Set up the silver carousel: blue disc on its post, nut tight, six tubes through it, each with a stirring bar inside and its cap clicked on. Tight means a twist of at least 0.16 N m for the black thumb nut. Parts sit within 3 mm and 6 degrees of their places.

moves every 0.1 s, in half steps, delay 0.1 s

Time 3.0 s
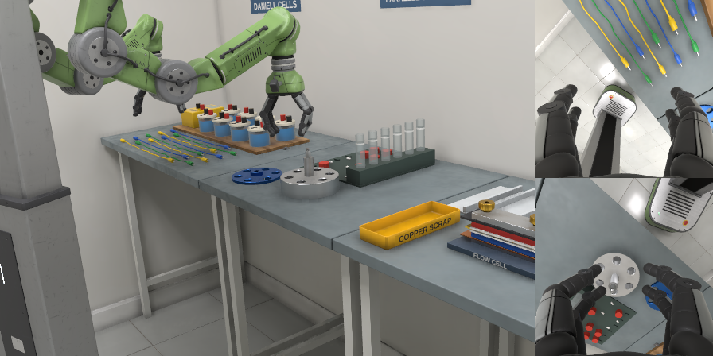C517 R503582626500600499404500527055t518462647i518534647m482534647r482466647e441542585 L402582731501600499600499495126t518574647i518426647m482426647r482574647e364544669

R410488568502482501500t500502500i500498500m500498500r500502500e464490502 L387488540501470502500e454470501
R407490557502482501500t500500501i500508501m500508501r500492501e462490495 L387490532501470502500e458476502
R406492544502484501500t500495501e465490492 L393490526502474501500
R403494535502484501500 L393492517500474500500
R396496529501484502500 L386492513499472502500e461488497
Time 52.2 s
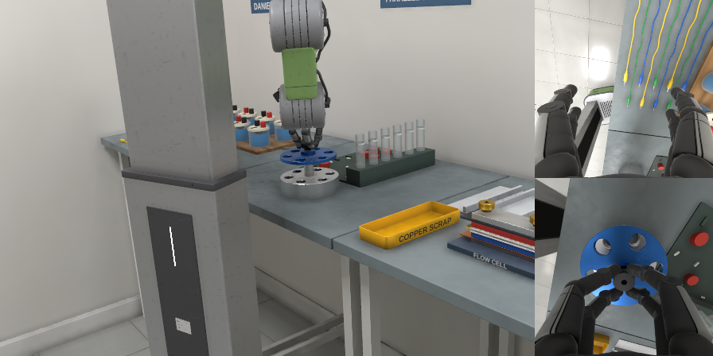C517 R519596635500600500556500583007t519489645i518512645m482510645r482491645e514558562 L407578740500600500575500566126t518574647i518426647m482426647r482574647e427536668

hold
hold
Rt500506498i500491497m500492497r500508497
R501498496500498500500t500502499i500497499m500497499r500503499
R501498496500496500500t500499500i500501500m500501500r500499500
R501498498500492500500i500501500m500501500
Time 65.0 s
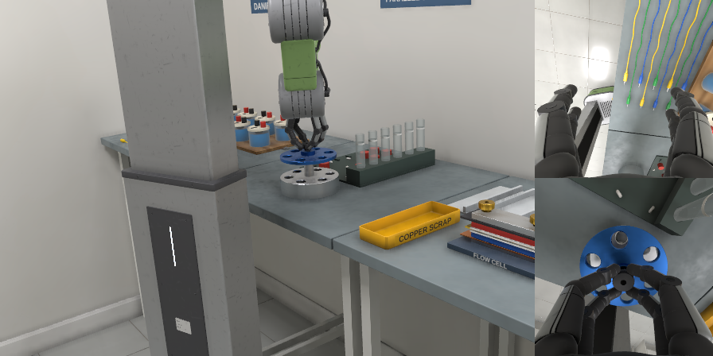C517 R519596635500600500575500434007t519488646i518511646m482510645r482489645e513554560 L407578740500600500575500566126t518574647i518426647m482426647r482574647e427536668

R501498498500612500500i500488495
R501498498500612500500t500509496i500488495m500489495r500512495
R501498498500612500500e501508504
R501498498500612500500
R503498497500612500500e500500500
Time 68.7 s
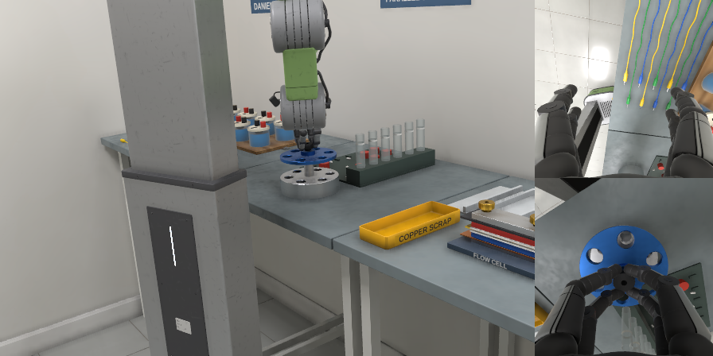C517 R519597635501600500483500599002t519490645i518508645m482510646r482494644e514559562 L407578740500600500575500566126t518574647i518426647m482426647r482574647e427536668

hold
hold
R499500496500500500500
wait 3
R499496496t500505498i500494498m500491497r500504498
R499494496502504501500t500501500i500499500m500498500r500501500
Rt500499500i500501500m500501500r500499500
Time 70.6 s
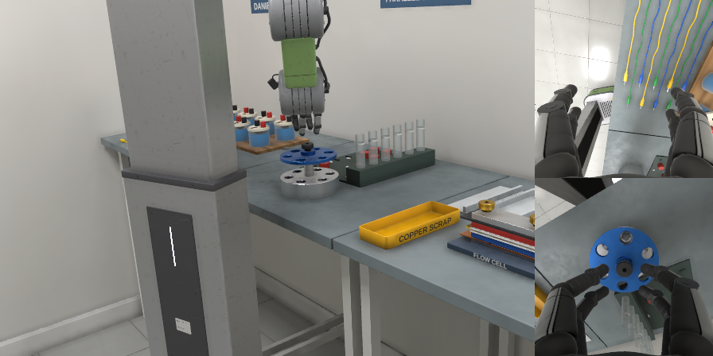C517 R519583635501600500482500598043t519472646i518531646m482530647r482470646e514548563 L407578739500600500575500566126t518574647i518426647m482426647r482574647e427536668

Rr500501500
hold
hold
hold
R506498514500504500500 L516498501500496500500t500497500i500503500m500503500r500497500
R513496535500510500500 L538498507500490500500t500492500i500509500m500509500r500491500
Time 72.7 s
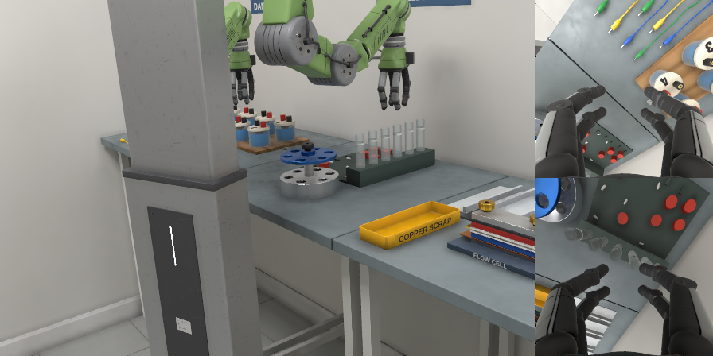C517 R586578652499600500554501584042t519472646i518529646m482529647r482471647e536543600 L480579728499600501513499599046t518534647i518472646m482472646r482528646e448544663

R580496421499528498500 L576498433498472499500
R574498413499530498500 L572500425500472500500i500497500m500497500r500503500
R568500405499532498500 L570498418501470498500
R560498401501530498500 L563500414499472498500
R550498400500528500500 L555498412499472498500
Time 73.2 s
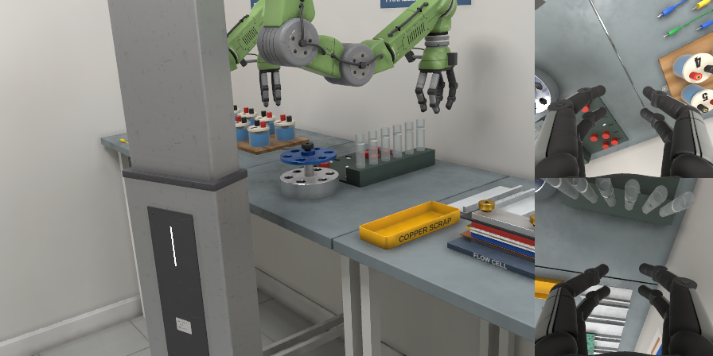C517 R606578629500600500575500566042t519472646i518529646m482529647r482471647e544543594 L501578708500600501486499599052t518534647i518466647m482466647r482534647e452544655

R543498396498530499500 L548500408498472499500
R539498390499530498500 L543500402498470499500
R530498390499530498500 L537500403498470499500
R523498394498528499500 L528500404498472499500
R515496400498526499500 L518498410499476498500
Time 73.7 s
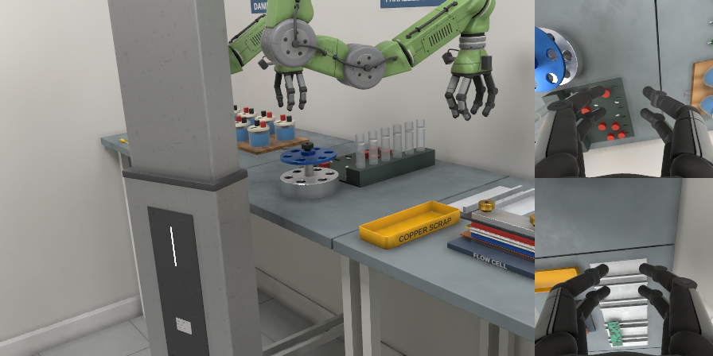C517 R617578601500600501590500544042t519472646i518529646m482529647r482471647e547543586 L513579683499600501461499592052t518534647i518466647m482466647r482534647e451544647

R508496411498524499500 L512500418499478498500
R502498436498518499500 L505500441498482499500
R499498460500510500500 L501500463498490499500
R499498483500504500500 L499498483498496499500
R497498495498502499500 L497500495
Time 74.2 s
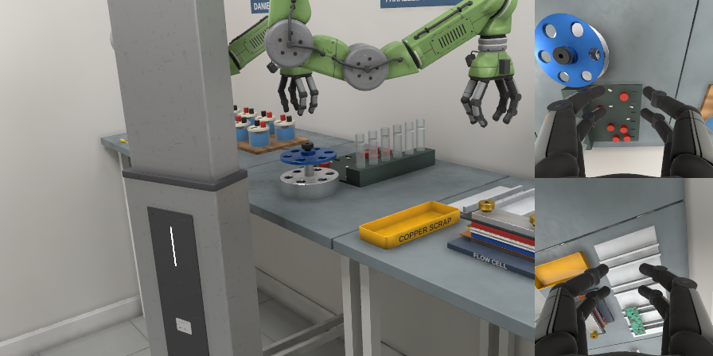C517 R620577583499600501596500529042t519472646i518529646m482529647r482471647e548542581 L516579667500600501448500585052t518534647i518466647m482466647r482534647e448544643

hold
hold
hold
hold
L496500501
R496498501 L493500502
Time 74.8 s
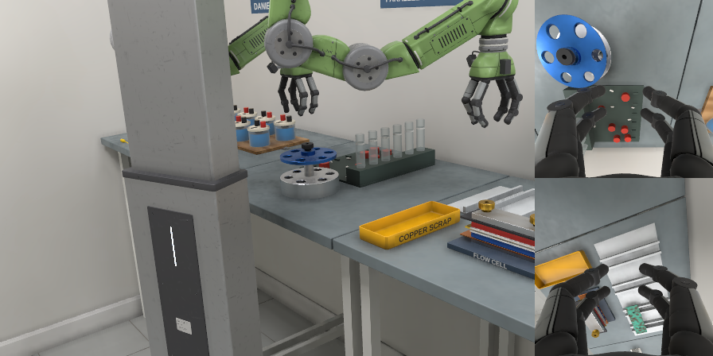C517 R620577583500600500596500528042t519472646i518529646m482529647r482471647e548542581 L516579667500600500447500585052t518534647i518466647m482466647r482534647e448544643

hold
hold
hold
R496498499 B500500499
B499502493
B496506480
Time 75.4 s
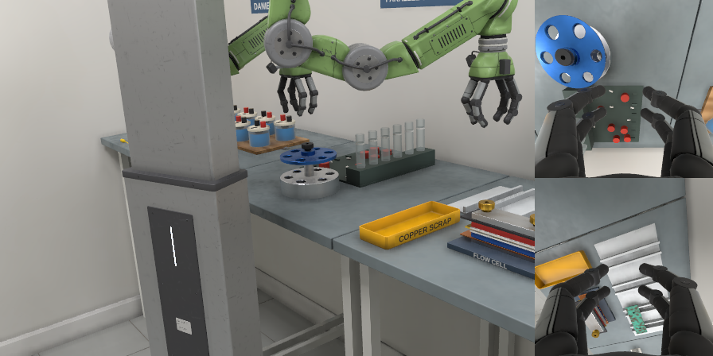C517 R619577583500600500596500528042t519472646i518529646m482529647r482471647e548542581 L516579667500600500448500585052t518534647i518466647m482466647r482534647e448544643

B494511464
B492515450
B490518440
B488520433
B488521428
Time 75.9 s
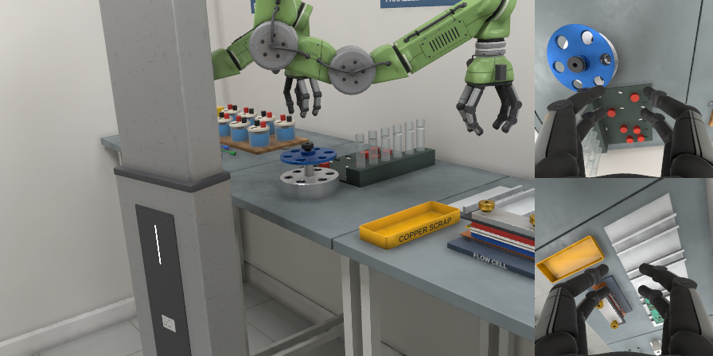C517 R608577559500600500599500512042t519472646i518529646m482529647r482471647e534542567 L519579659500600500462500593052t518534647i518466647m482466647r482534647e448544647

B488522424
R500498502 B489522426
B489521431
B490518440
B491515449
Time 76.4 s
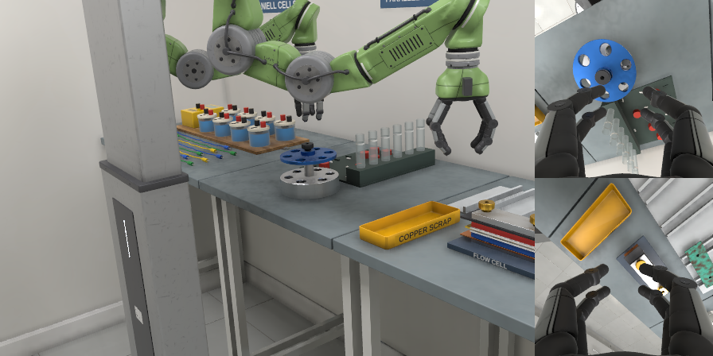C517 R581577525500600500599500485042t519472646i518529646m482529647r482471647e513542552 L522579644500600500488500599052t518534647i518466647m482466647r482534647e450544651

B494511462
B496507476
B498502490
hold
hold
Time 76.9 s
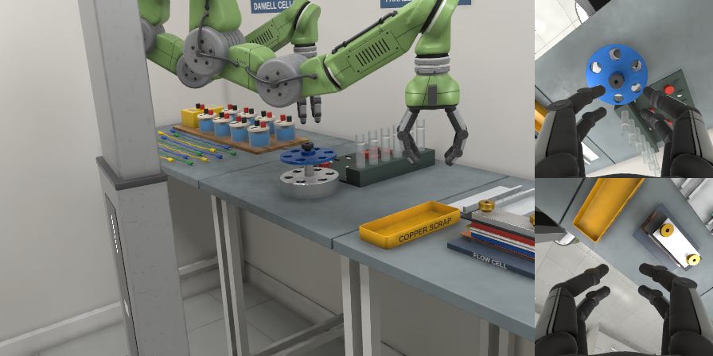C517 R568577514500600500597500476042t519472646i518529646m482529647r482471647e506542548 L521579639500600500498500600052t518534647i518466647m482466647r482534647e451544652

hold
hold
hold
L506492507499500496500t500496500i500503500m500503500r500497500
L519486512500500494500t500497499i500504499m500504499r500496499e508488500
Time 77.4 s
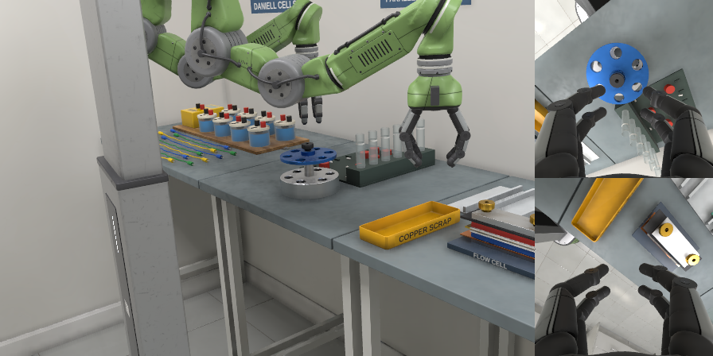C517 R569577514500600500597500476042t519472646i518529646m482529647r482471647e506542548 L522579639500600500498500600051t518534647i518466647m482466647r482534647e451544652

L537486516500500492500t500489498i500515497m500515497r500485497e516484500
L550492520500498490500t500498500i500503500m500503500r500497500e527488500
L567496529501498489500t500492499i500510498m500510498r500490498e539494501
L579496534501500487500t500503501i500496502m500496502r500504502
L588500540499500488500i500496501m500496501r500504501
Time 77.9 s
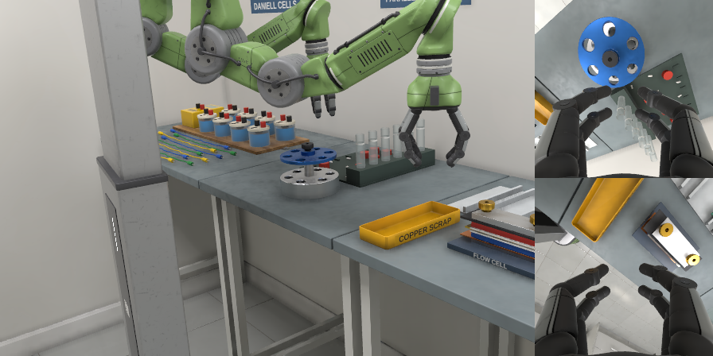C517 R569577514500600500597500476042t519472646i518529646m482529647r482471647e506542548 L536576644508600500497500600031t518524646i518477645m482477645r482523645e461541652

L593502543499500488500
L597504544501500487500
L597506544501498487500
L597508542501498487500
L597508542501500487500
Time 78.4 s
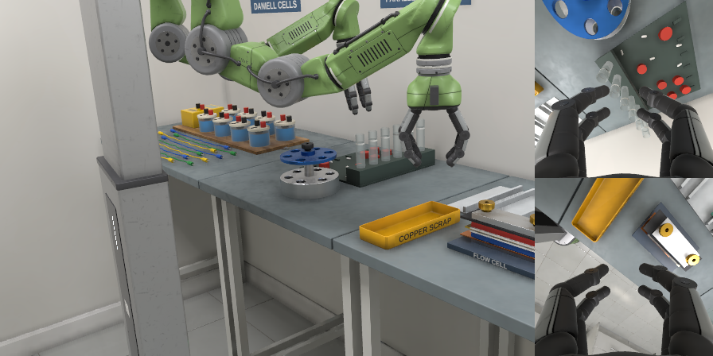C517 R569577514500600500597500476042t519472646i518529646m482529647r482471647e506542548 L562578655516599500496500600041t518529647i518472646m482472646r482528646e480541655

L597508542501500485500
L597510544501500485500
L595514542501500487500
L593514541501498487500
L583516537501498485500
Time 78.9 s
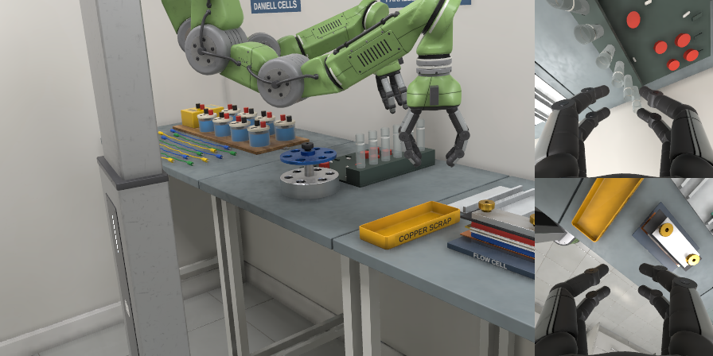C517 R569577514500600500597500476042t519472646i518529646m482529647r482471647e506542548 L588582666525597501496500600041t518529647i518472646m482472646r482528646e498534660

L572516534501500485500
L556516527501500489500
L544516520502500491500
L526518512500500494500
L510516506
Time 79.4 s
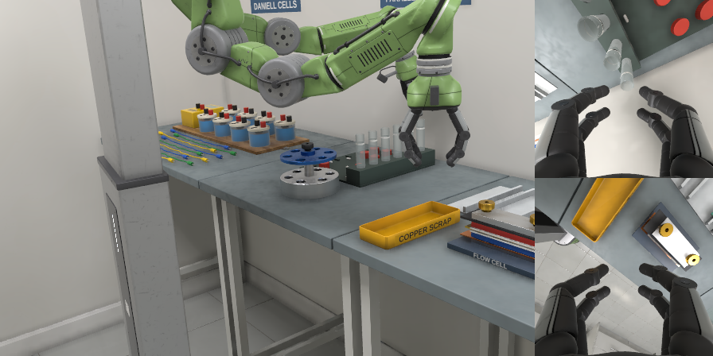C517 R569577514500600500597500476042t519472646i518529646m482529647r482471647e506542548 L605586673533594501496500600041t518529647i518472646m482472646r482528646e507527663

L499510504
hold
L496498501
hold
hold
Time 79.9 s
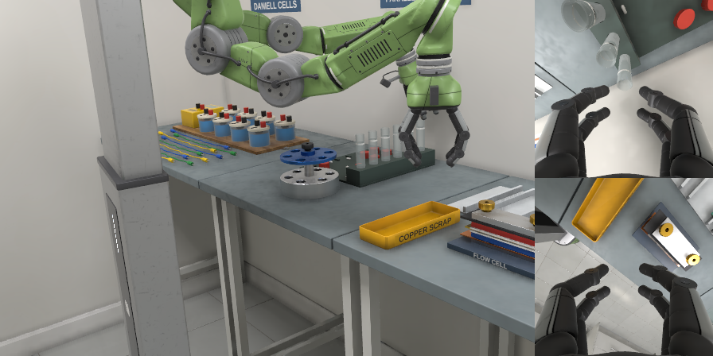C517 R569577514500600500597500476042t519472646i518529646m482529647r482471647e506542548 L606588673534594501496500600041t518529647i518472646m482472646r482528646e508527663

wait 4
L494510501t500494500i500505500m500505500r500495500
L495524503t500489500i500511500m500511500r500489500
L495528503t500488500i500512500m500512500r500488500
L496522501t500495500i500508500m500508500r500492500
L496512499t500496498i500505498m500505498r500495498
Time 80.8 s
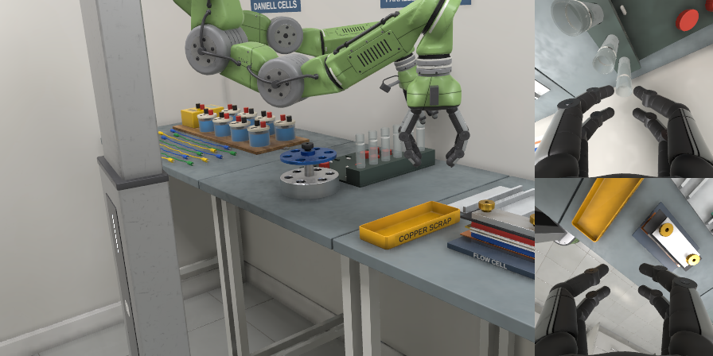C517 R569577514500600500597500476042t519472646i518529646m482529647r482471647e506542548 L606593674534594501496500600021t518518647i518481647m482482647r482518647e508528663

L494508500t500493497i500510496m500509496r500491496
L496502501t500488495i500515493m500513494r500487494
L496500501500502500500t500489496i500515494m500510496r500490496
L496500501500504500500t500488496i500515495m500507498r500493498
L496498501m500504499r500496499
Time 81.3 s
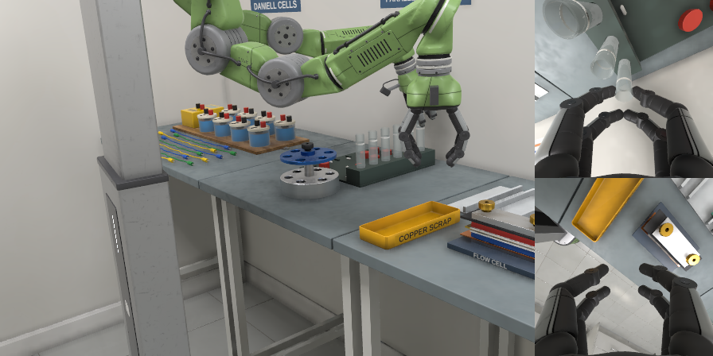C517 R569577514500600500597500476042t519472646i518529646m482529647r482471647e506542548 L606594673534594501497500600018t518517646i518482645m482493642r482507642e508528663

L496486501t500489496
L496470501
L498448500
L496434501
L496418501
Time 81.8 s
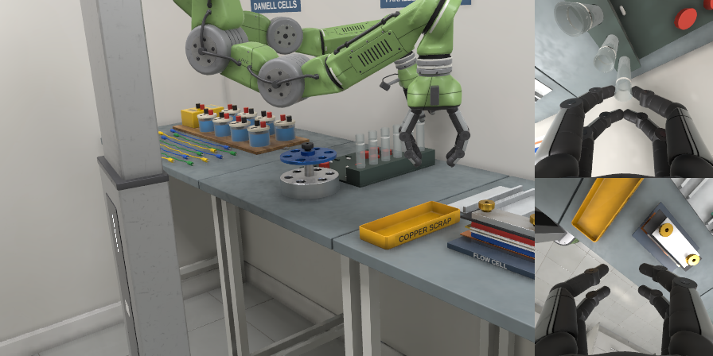C517 R569577514500600500597500476042t519472646i518529646m482529647r482471647e506542548 L606587673534594501498500600018t518516646i518482646m482494642r482506642e507527663

L494406501
L489394497500502500500
L479394491
L464398480
L446408472500502500500
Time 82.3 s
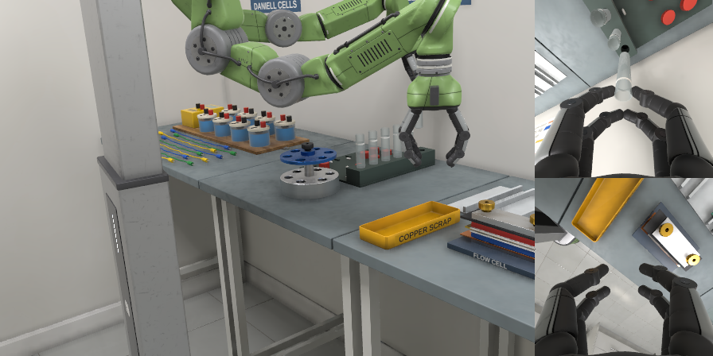C517 R569577514499600500597501476042t519472646i518529646m482529647r482471647e506542548 L603562672535594501498500600018t518516646i518482646m482494642r482506642e506522662

L426426461
L414446451
L406466447499502502500
L402480446i500517494
L400494445500502502500
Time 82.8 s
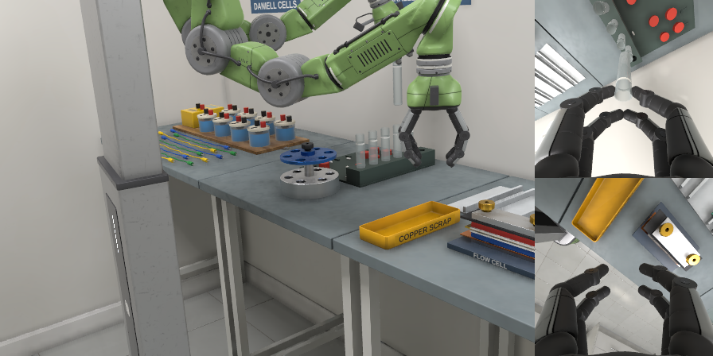C517 R569577514500600500597501476042t519472646i518529646m482529647r482471647e506542548 L583547660536593500500500600018t518516646i518482646m482494642r482506642e492528657

L400502445500504502500
L400510445
L400516445499502504500
L402524446e418522485
L402528446500502502500
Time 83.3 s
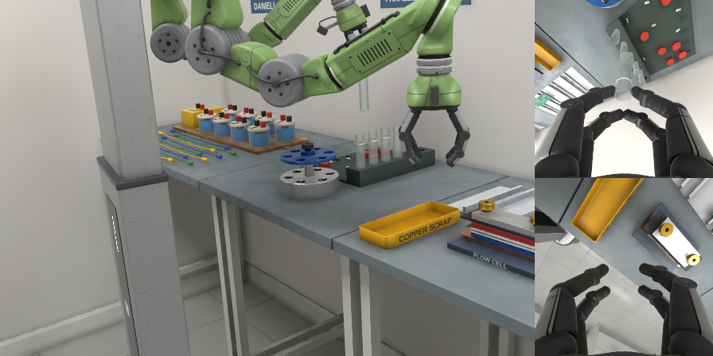C517 R569577514499600500597501476042t519472646i518529646m482529647r482471647e506542548 L557548645535593499502500600018t518516646i518482646m482494642r482506642e471536651

L403532448500504502500
L405536447
L406540447
L409542448499502502500
L417542455
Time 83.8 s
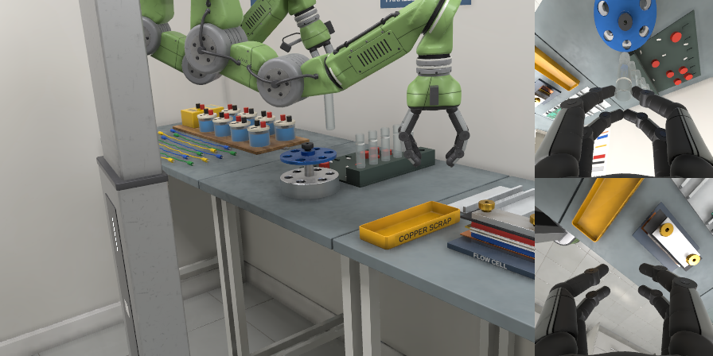C517 R569577514500600500597500476042t519472646i518529646m482529647r482471647e506542548 L533557631535594499504500600018t518516646i518482646m482494642r482506642e449544651

L427542463500502502500
L441538469500502502500
L455534476
L472528486
L486520495
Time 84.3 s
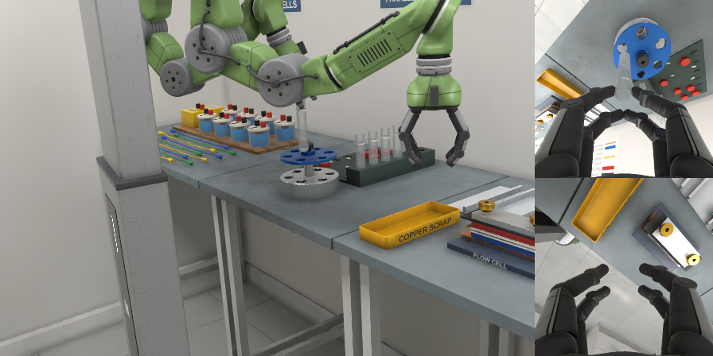C517 R569577514500600500597500476042t519472646i518529646m482529647r482471647e506542548 L518567622535594499505500600018t518516646i518482646m482494642r482506642e439550654

L493510498498502500500
hold
L497500503
hold
hold
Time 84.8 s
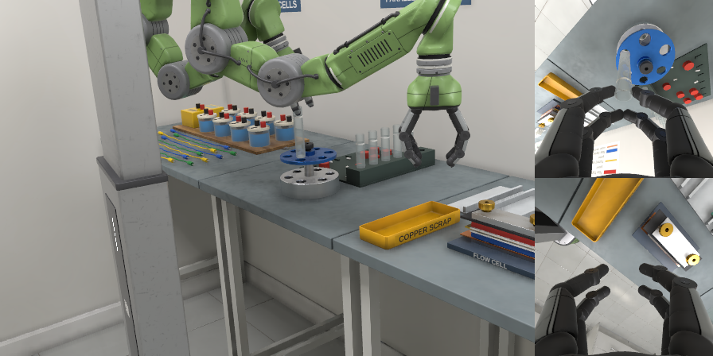C517 R569577514500600500597500476042t519472646i518529646m482529647r482471647e506542548 L517569622535594498505500600018t518516646i518482646m482494642r482506642e438551655

hold
hold
hold
hold
L502500500
L506500500
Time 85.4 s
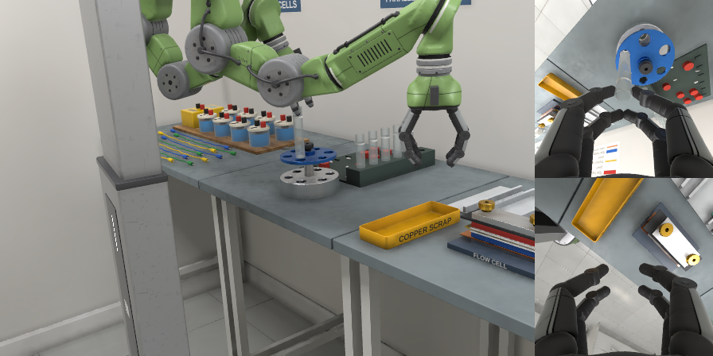C517 R569577514500600500597500476042t519472646i518529646m482529647r482471647e506542548 L517569622534594498506500600018t518516646i518482646m482494642r482506642e438551655

L504502501
L500506502
L496512501
L496514501
L496510501
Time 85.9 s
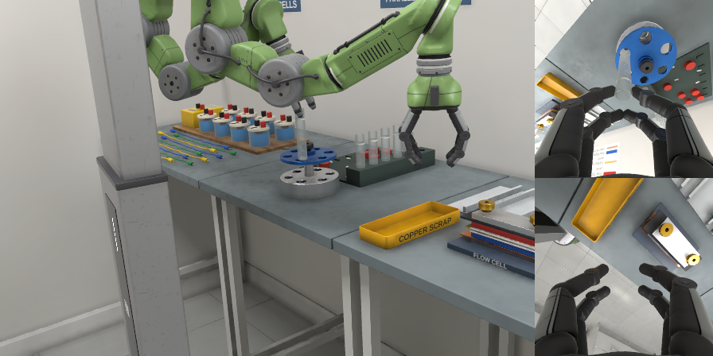C517 R569577514500600500597500476042t519472646i518529646m482529647r482471647e506542548 L518571622535594498505500600018t518516646i518482646m482494642r482506642e438552655

hold
hold
hold
hold
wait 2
L497498503
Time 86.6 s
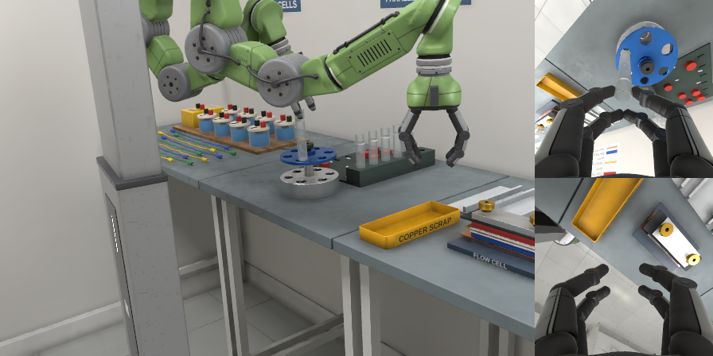C517 R569577514500600500597500476042t519472646i518529646m482529647r482471647e506542548 L518571622535594498505500600018t518516646i518482646m482494642r482506642e438552655

L497492503
L499490502
L499488502
hold
hold
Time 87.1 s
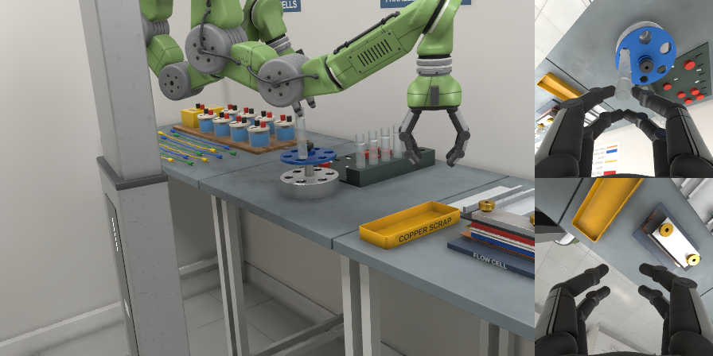C517 R569577514500600500597500476042t519472646i518529646m482529647r482471647e506542548 L518569622534594498505500600018t518516646i518482646m482494642r482506642e439551654

L496498501
hold
hold
hold
hold
hold
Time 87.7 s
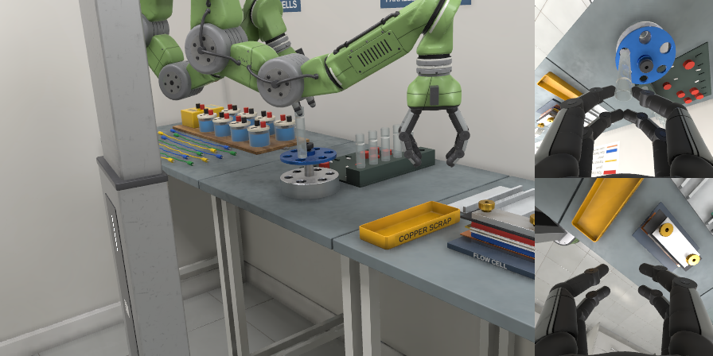C517 R569577514500600500597500476042t519472646i518529646m482529647r482471647e506542548 L518569622534594498505500600018t518516646i518482646m482494642r482506642e439551654

L496500501
L496504499
L496510499
L498514500t500491497i500517493
L499512502
hold
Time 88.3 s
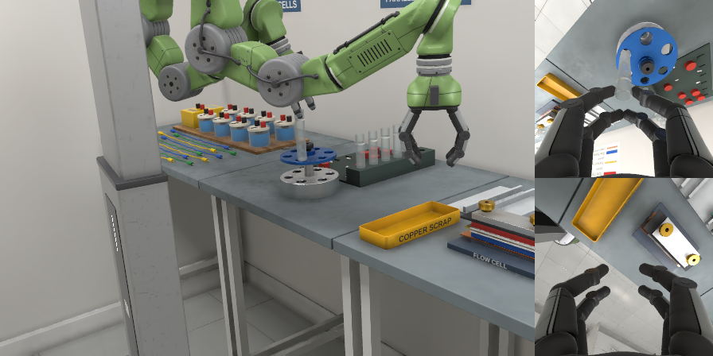C517 R569577514500600500597500476042t519472646i518529646m482529647r482471647e506542548 L518571622535594498506500600018t518516646i518482646m482494642r482506642e438552654

hold
L497498503
L497490503
L499488502
L498486500
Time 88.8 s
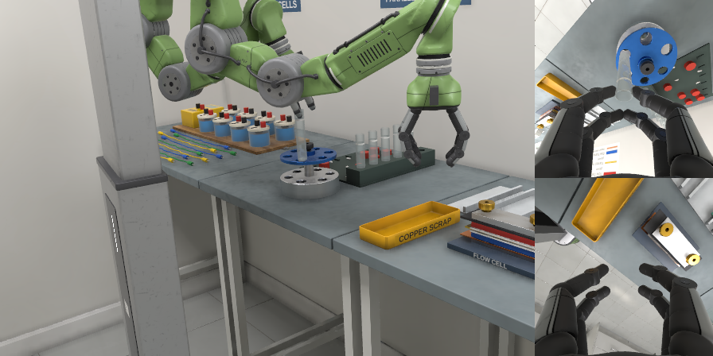C517 R569577514500600500597500476042t519472646i518529646m482529647r482471647e506542548 L518570622534594498506500600018t518517646i518483646m482494642r482506642e439551654

hold
hold
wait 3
Lt500489496i500516494
hold
hold
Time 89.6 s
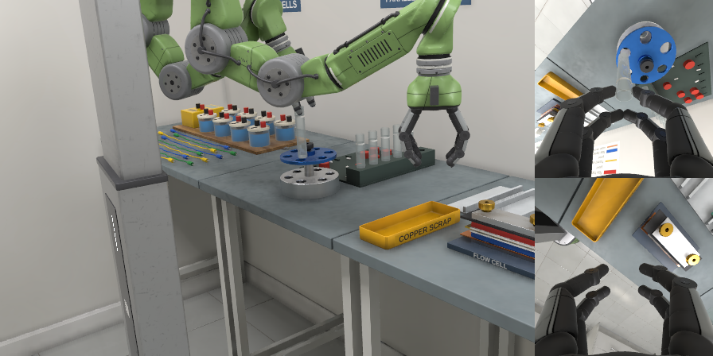C517 R569577514500600500597500476042t519472646i518529646m482529647r482471647e506542548 L518569622534594498505500600018t518517646i518483646m482494642r482506642e439551654

L492500508
L487502514
L490504511
L495506505
L499512502
L499516502
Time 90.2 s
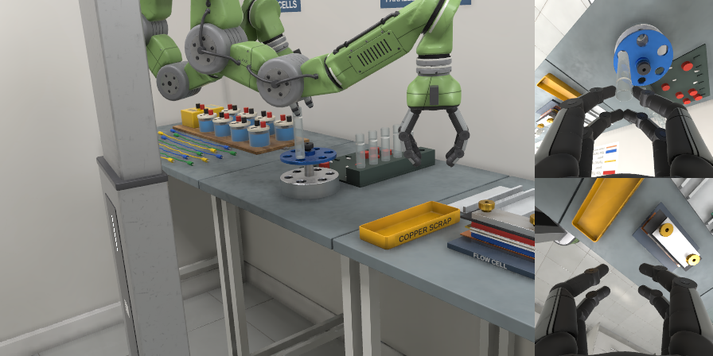C517 R569577514500600500597500476042t519472646i518529646m482529647r482471647e506542548 L517570623535594498506500600018t518517646i518483646m482494642r482506642e437552655

L496510501
L496504501
hold
hold
L498512499502500500500
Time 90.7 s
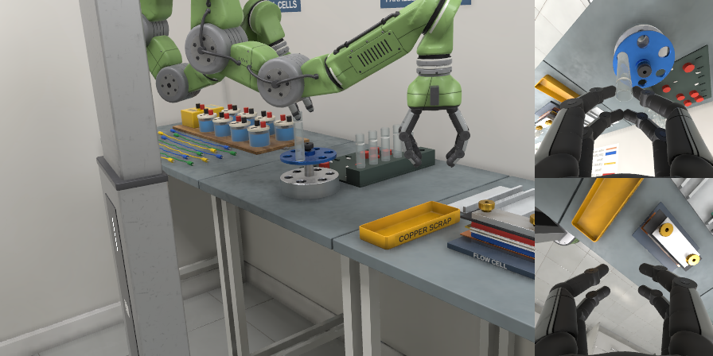C517 R569577514500600500597500476042t519472646i518529646m482529647r482471647e506542548 L517572623534594498505500600018t518517646i518483646m482494642r482506642e436553655

L497526497
L495538497502500501500
L494542500502500501500e487508507
L494540500
L496534501
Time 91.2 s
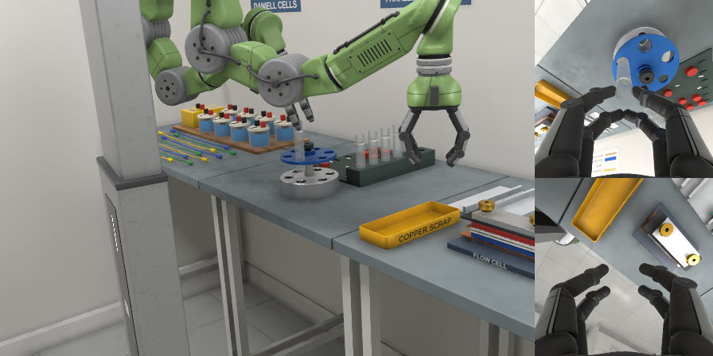C517 R569577514500600500597500476042t519472646i518529646m482529647r482471647e506542548 L517580623534594500505498600018t518517646i518483646m482494642r482506642e435555656

L496528501
L496524501
L498514500
hold
hold
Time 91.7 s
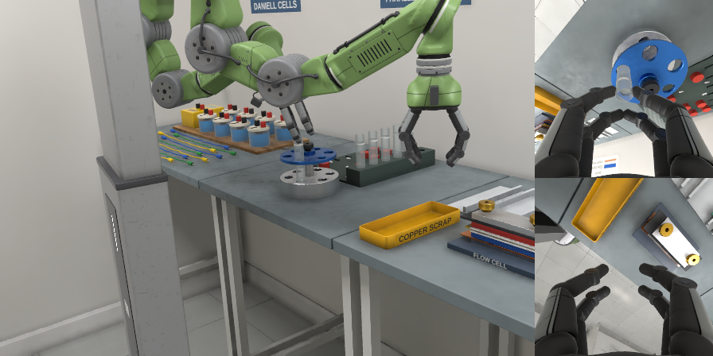C517 R569577514500600500597500476042t519472646i518529646m482529647r482471647e506542548 L517587622534594500505498600018t518517646i518483646m482494642r482506642e433557657

hold
hold
L497512503
L497526503
L496528501
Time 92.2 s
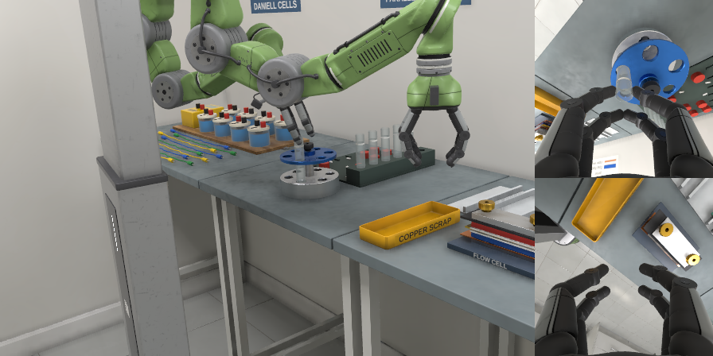C517 R569577514500600500597500476042t519472646i518529646m482529647r482471647e506542548 L517590623534594500505498600018t518517646i518483646m482494642r482506642e432558658

L498520500i500515495
L496512501
hold
hold
hold
Lt500494498i500508497m500502499r500498499
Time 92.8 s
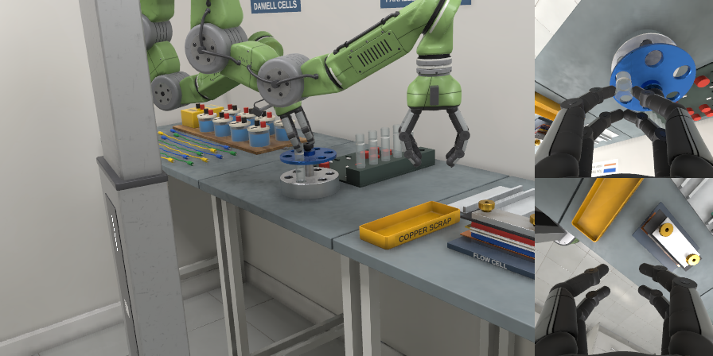C517 R569577514500600500597500476042t519472646i518529646m482529647r482471647e506542548 L516593623534594500505498600018t518517646i518482646m482494642r482506642e431558658

L499500502502498500500t500501500i500501500m500501500r500499500
L499500502502496500500i500499500m500499500r500501500
L498496500t500501500i500499500m500498500r500502500
L498484500t500502500i500498500m500497500r500503500
L500472502t500503500i500498500m500497500r500503500
L513464511t500506500i500493500m500489502r500511502
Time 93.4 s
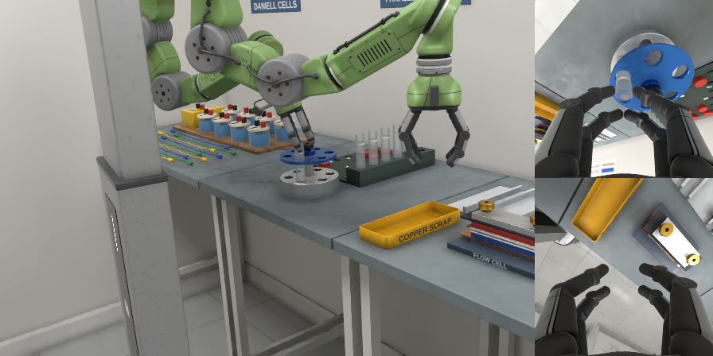C517 R569577514500600500597500476042t519472646i518529646m482529647r482471647e506542548 L517591623534594501504497600024t518520647i518480646m482491642r482509642e433558658

L532466521i500495500m500487503r500513503
L558474533499500502500i500497500m500488503r500512503
L577482545r500508502
L589488552500500502500m500496501
L596490554500500502500
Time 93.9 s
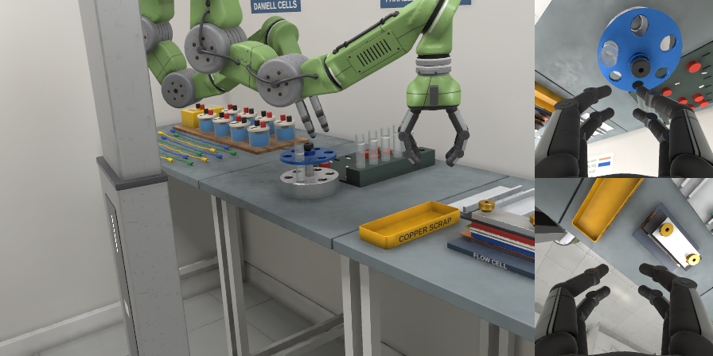C517 R569577514500600500597500476042t519472646i518529646m482529647r482471647e506542548 L530584630532595500504498600034t518525647i518475646m482477646r482524646e446556652

L598492556500500502500m500498501
L596494556500500502500
L596496556
L598498556500502500500
L598498554498502500500
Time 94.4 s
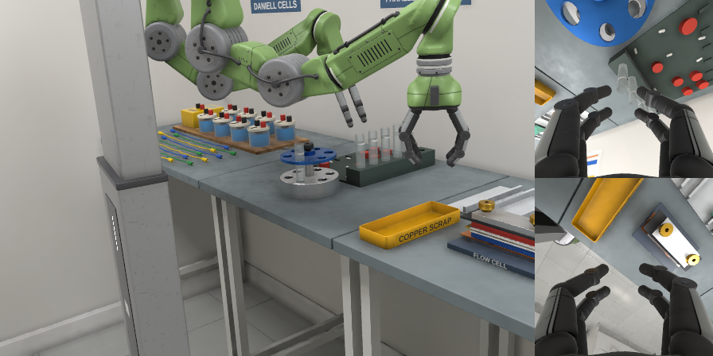C517 R569577514500600500597500476042t519472646i518529646m482529647r482471647e506542548 L557583645529596500504499600034t518525647i518475646m482475647r482525646e470551652

L598500554
L598502556500500500500
L594504555500500502500
L584506549
L577508543500500500500
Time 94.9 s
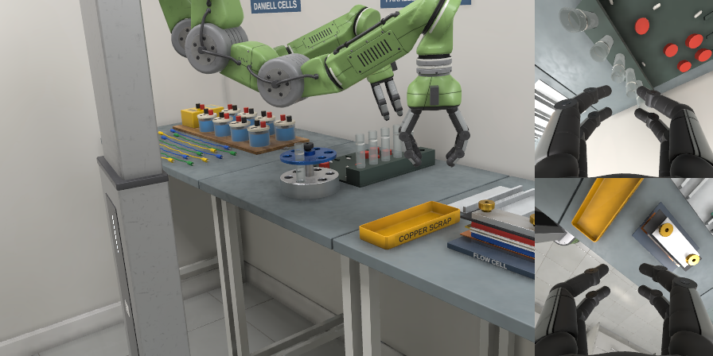C517 R569577514500600500597500476042t519472646i518529646m482529647r482471647e506542548 L583584659526596499505500600034t518525647i518475646m482475647r482525646e493540658

L562512534
L548512527500502500500
L526516514
L512516505
L500512502
